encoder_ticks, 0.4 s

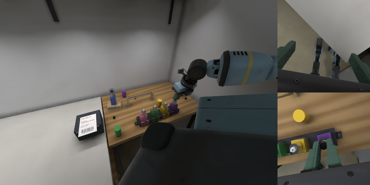R joints 95 137 -72 135 92 -62 38, 232 -568 118, 25 -17 -95, -56 -83 0, 14. L joints 151 34 -90 105 118 -99 73, 442 135 272, 0 0 -100, 0 -100 0, 110. Torso joints 341. Head -57 34. Camera 183 -73 459, 45 -69 -56, -84 -54 0
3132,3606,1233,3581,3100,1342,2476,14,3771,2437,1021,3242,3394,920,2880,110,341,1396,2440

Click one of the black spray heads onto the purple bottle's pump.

3129,3601,1225,3580,3095,1346,2478,0,3771,2436,1021,3241,3394,920,2880,110,340,1397,2440
